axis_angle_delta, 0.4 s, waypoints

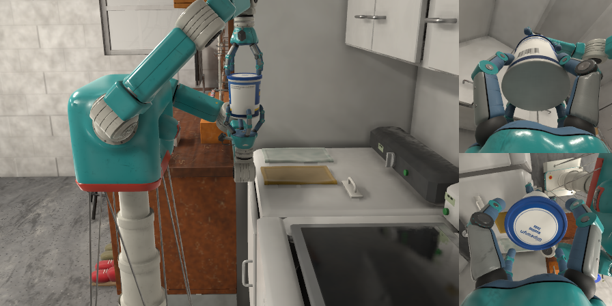R 378 -4 1344, 0 0 -100, -62 79 0, 114, tips 0 -64 123, 64 0 123, 0 64 123, -64 0 123. L 377 -1 1219, 1 -1 100, -97 -23 1, 87, tips 0 50 123, 49 0 123, 0 -50 123, -51 0 123. Camera 339 -1368 1518, -1 95 -31, 100 0 -1

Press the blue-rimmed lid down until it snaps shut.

right position: 0.0 0.0 0.0; gripper: 8.8; thumb: 0.0 1.4 0.0; index: -1.3 0.0 0.0; middle: 0.0 -1.3 0.0; ring: 1.1 0.0 0.0
left position: 0.0 0.0 0.2; gripper: 7.2; thumb: 0.1 -2.1 -0.3; index: -4.7 -1.0 -1.7; middle: 0.6 4.7 -1.5; ring: 4.0 -1.1 -1.1
